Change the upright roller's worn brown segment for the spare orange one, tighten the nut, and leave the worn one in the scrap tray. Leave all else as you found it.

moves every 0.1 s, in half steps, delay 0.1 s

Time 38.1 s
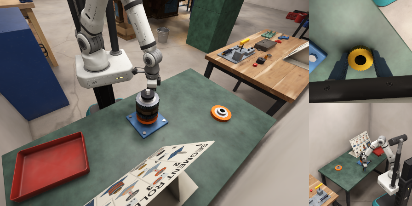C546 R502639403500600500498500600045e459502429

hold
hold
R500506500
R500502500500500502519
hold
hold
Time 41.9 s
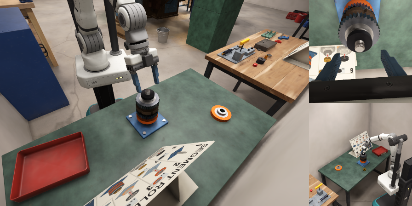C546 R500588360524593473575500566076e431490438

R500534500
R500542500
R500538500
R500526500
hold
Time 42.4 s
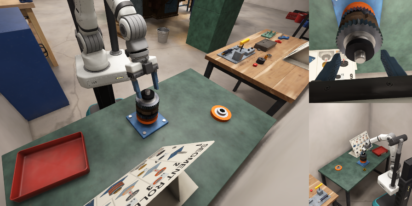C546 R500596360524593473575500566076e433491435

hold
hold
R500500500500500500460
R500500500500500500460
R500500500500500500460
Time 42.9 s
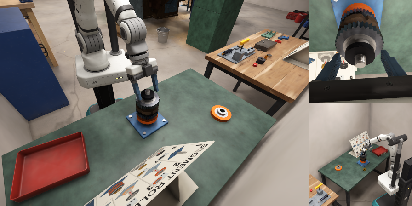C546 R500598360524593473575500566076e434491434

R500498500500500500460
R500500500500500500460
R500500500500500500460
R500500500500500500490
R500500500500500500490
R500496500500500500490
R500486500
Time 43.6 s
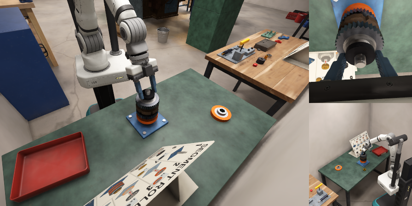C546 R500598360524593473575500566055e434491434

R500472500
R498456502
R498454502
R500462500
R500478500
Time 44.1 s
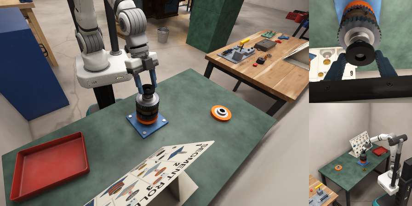C546 R500590360524593473575500566055e431490437

hold
hold
hold
R495492493500502500500
R484486483500504500500
R467480466500508498500
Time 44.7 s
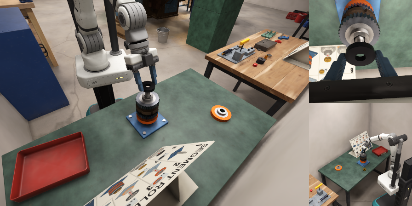C546 R499587359524593473575500566055e430490438

R453482450500512500500
R443502438500514500500
R437528431498516500500
R440550434498516500500
R446562441500516500500
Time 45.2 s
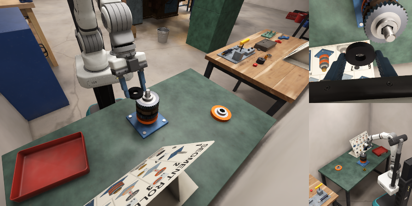C546 R487587346521593471582499558055e429491433

R451574449500514500500
R455580450500514500500
R458582453498514500500
R459584457498512502500
R459586459500512502500
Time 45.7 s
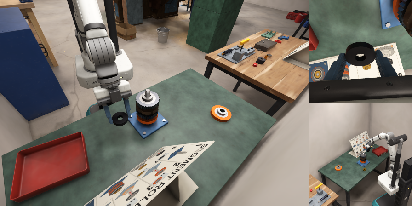C546 R475606331517593468589499546055e432496418

R464586460500512500500
R469588465500512500500
R475588474500510500500
R485578485498506500500
R495562493498504500500
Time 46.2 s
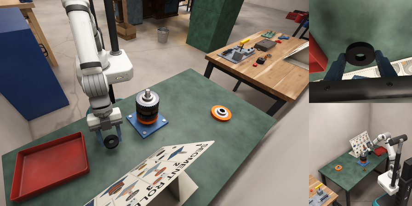C546 R466630322513593467593500537055e434507401

R498542498
R500526500
hold
R500508502
hold
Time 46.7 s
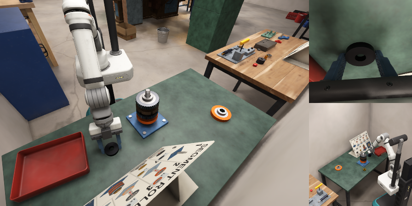C546 R465640321513593465594500535056e436512395

R500508502502500500500
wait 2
R500506502
R500504502502500500521
R500502502
hold
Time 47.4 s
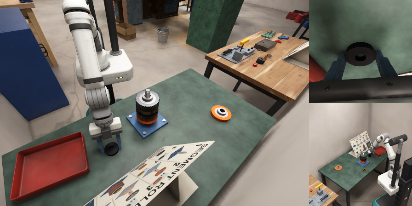C546 R465640321513593465594500535055e436512395

hold
hold
hold
R498500500500500500490
R500488500
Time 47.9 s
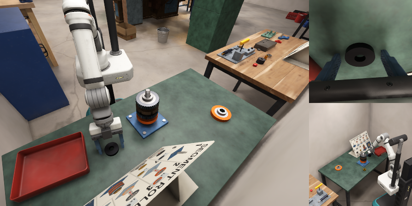C546 R465640321513593466594500535076e436512395

R500472502
R507442507500498500500
R513420516500494500500
R521404524500490500500
R527400533500488500500
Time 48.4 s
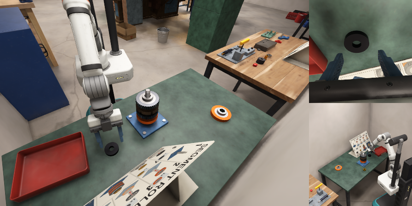C546 R467627323514593466593500538066e435506402

R534400538500488500500
R539404541500486500500
R542408547500484500500
R545412550500484500500
R550416555500484500500
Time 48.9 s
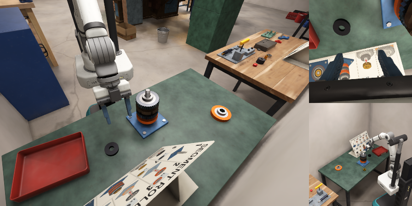C546 R476601334518593468587500549066e431495420

R557424560500484500500
R562438567500484498500
R565454573500484498500
R565478573502484500500
R562500565502486500500
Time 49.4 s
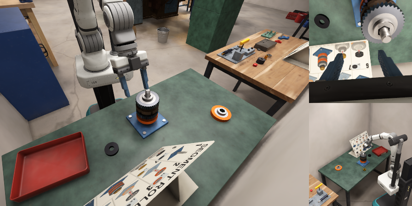C546 R492585351523593470579500561066e429490436

R543516544500490500500
R523520524
R508514509
R502506502502498500500
hold
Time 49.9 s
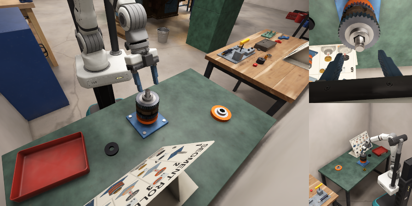C546 R500588360524593472575500566066e430490438

hold
R498512500
R498526500
R500544500
R500556500
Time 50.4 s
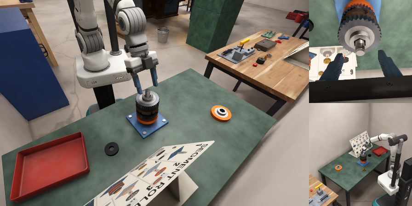C546 R500592360525593472575500566066e431490437

R500550500
R498534500
R500516500
hold
hold
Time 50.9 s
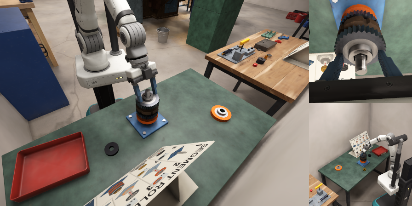C546 R499601360525593472575500566066e435492433

R500500500500500500460
R498500500500500500460
R498500500500500500460
R500498500500500500460
R500498500500500500460
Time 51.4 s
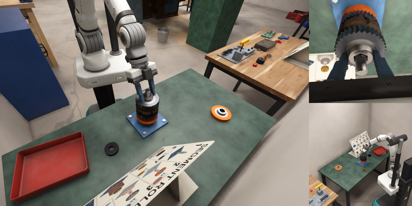C546 R499601360525593472575500566046e435492433

R500498500500500500490
R500498500500500500490
R500490500500500500490
R500478500
R500454500
R500434500
R498420502
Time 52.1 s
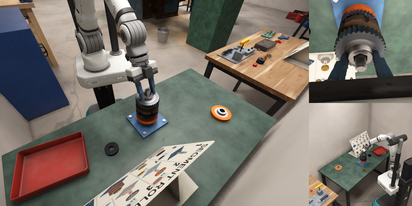C546 R499598359524593473575500566046e434491434

R498426502498500498500
R498442502
R498464502
R500478500
hold
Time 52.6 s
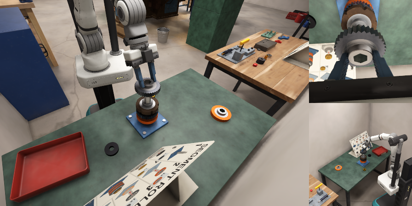C546 R499583360525593472575500566046e429489440

hold
hold
R509488506
R523482512500498498500
R550476525500494498500
R570480533500490500500
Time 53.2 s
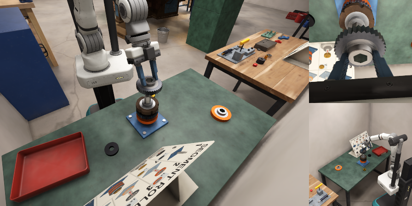C546 R502582361525593472574500567046e429489440

R585502540498486500500
R588528542498484498500
R579554537500484498500
R567570531500486500500
R554586526500488500500
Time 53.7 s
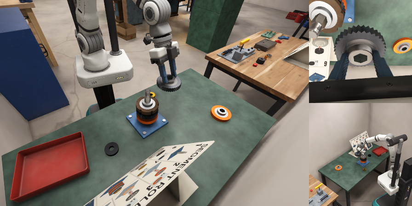C546 R523587370528593475566500575046e439492437

R545592524500488500500
R539596521500488500500
R534598520500490500500
R530600517500490498500
R523598514500492498500
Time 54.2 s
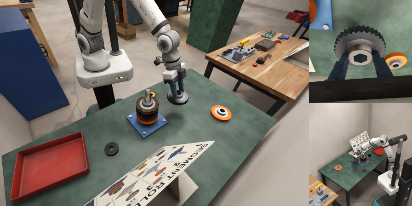C546 R535613376530593478558500582046e455500429

R514586509500494500500
R505568505500496500500
R498544502
R496524501
R496506501
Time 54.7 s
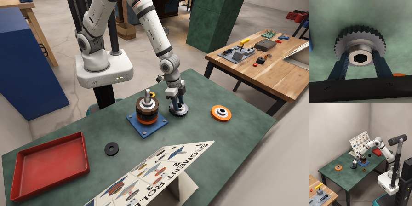C546 R539634378532593480554500584046e467510423

R496502501
hold
hold
R496498501
R498502500500500502520
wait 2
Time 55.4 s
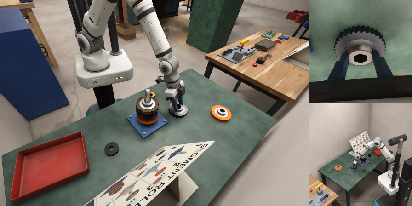C546 R539635378532593480554500584046e468510422

hold
hold
hold
R500498500
R500486500
R498468498
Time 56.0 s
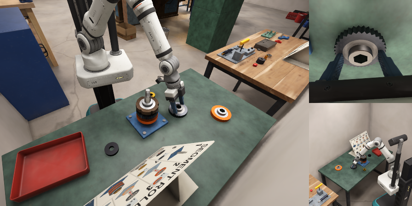C546 R539635378532593480554500584066e468510422

R489440496500502500500
R482416491500504500500
R471402487500508500500
R462398483500510498500
R453398479500512498500
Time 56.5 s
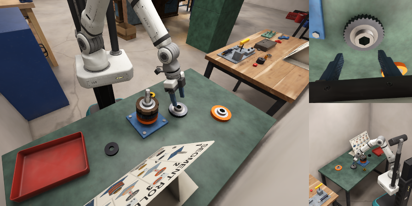C546 R536619376531593479556500583066e458502427

R446400476500514500500
R440406473500516500500
R433412470498516500500
R424424466498514500500
R417438461500514500500
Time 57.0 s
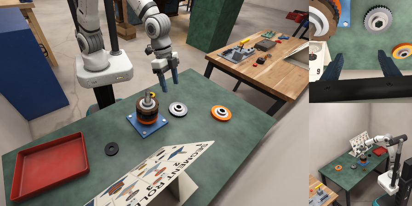C546 R521593370529592474566500575066e440493436

R413466460500514500500
R417490461498514500500
R444512472500510500500
R471520485500506500500
R491518494
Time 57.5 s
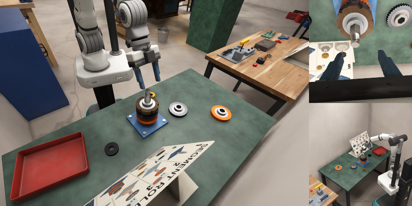C546 R501586360527592471574499567066e430489439

hold
R500498500
hold
hold
hold
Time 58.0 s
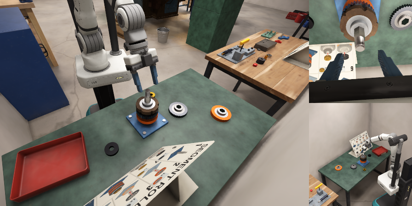C546 R500588359526592471575500566066e430490439

R500512500
R500526500
R502546500
R500562502
R500572502
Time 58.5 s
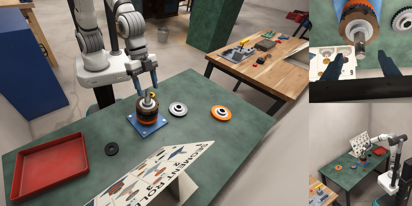C546 R500595359526592471575500566066e431490437

R500570500
R500554500
R500536500
R500516502
hold
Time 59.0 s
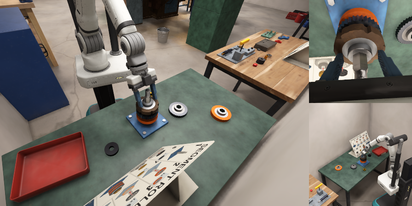C546 R500609360526592471575500566066e437493430

R500498500
R500498500500500500460
R500498500500500500460
R500500500500500500460
R500500500500500500460
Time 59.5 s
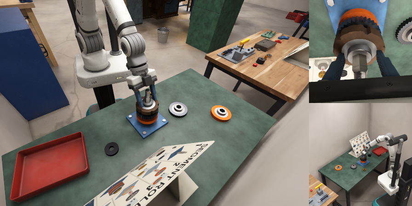C546 R500609360526592471575500566055e438493430

R500500500500500500460
R502500502500500500460
R500498502500500500490
R500490502500500500490
R500478502500500500490
R502456500
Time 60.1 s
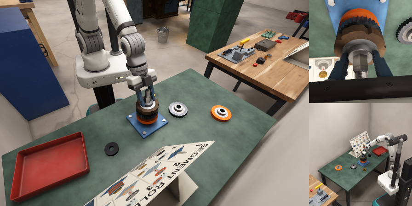C546 R500609360526592471575500566045e437493430

R500440500
R500428502
R500426502
R500426502
R500434502
